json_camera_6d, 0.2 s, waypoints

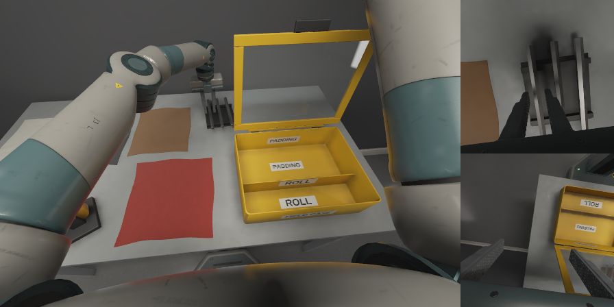R 525 -251 348, 0 58 81, -100 8 -6, 128. L -97 -208 844, 0 58 81, 98 -15 10, 30. Base. Head -6 54. Camera 1460, 0 -58 -82
{"right": {"position": [0.525, -0.251, 0.348], "rotation": [0.099, 0.811, -0.577, -0.995, 0.079, -0.058], "gripper": 0.128}, "left": {"position": [-0.097, -0.208, 0.844], "rotation": [-0.181, -0.801, 0.571, 0.983, -0.149, 0.103], "gripper": 0.030}, "base": [0.000, 0.000, 0.000], "head": [-0.099, 0.949]}

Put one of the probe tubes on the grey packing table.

{"right": {"position": [0.525, -0.251, 0.348], "rotation": [0.099, 0.812, -0.576, -0.995, 0.080, -0.058], "gripper": 0.128}, "left": {"position": [-0.096, -0.203, 0.853], "rotation": [-0.172, -0.807, 0.565, 0.985, -0.142, 0.097], "gripper": 0.030}, "base": [0.000, 0.000, 0.000], "head": [-0.103, 0.947]}
